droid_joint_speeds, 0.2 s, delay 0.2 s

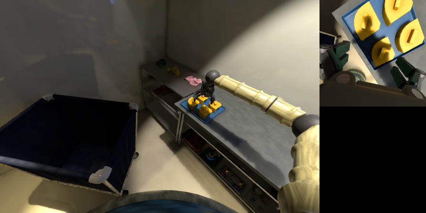R joints 73 55 105 89 74 83 48, 853 -400 149, 18 -1 -98, -26 -96 -4, 112. Torso joints 771. Base. Head -5 42. Camera 134 -8 766, 74 -6 -67, -9 -100 0

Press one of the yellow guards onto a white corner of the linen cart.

[-0.02, -0.01, 0.04, -0.07, 0.04, 0.04, -0.05, 0.00, 0.001, 0.000, 0.000, 0.00, 0.00, 0.00]
